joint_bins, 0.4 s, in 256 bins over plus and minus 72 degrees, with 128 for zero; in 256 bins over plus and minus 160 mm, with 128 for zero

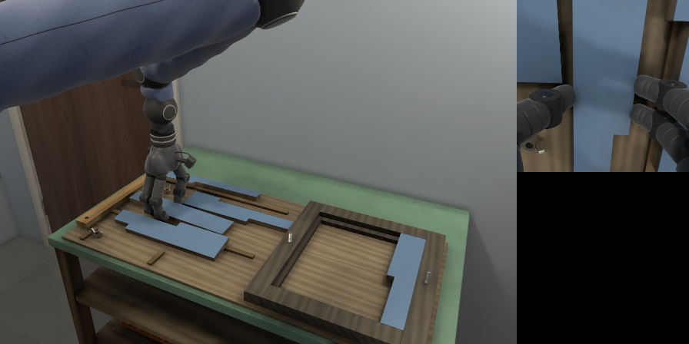R joints 104 18 -120 112 -61 4 -16, 652 -3 34, -1 1 -100, -95 -31 1, 52, tips 0 -37 176, 15 37 178, -15 37 178. Torso joints 635. Base. Camera 133 -842 648, 63 62 -47, 71 -70 1

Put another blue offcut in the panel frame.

138 135 129 133 126 136 116 62 128 128 128 128 128 128 128 128 128 129 128 128 128
